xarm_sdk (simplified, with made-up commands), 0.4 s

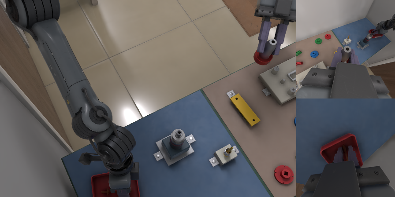R 560 -346 25, 32 -14 -94, 83 -43 35, 18. L 463 112 260, 63 -53 -56, -64 -77 0, 24. Camera 697 -345 914, -36 19 -91, 47 88 0
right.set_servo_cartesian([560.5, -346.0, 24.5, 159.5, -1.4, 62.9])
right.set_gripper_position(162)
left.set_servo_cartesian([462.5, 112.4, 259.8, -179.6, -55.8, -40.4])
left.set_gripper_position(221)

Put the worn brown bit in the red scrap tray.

right.set_servo_cartesian([560.5, -346.0, 27.6, 159.5, -1.4, 62.8])
right.set_gripper_position(164)
left.set_servo_cartesian([462.6, 112.4, 260.0, -179.6, -55.8, -40.4])
left.set_gripper_position(0)
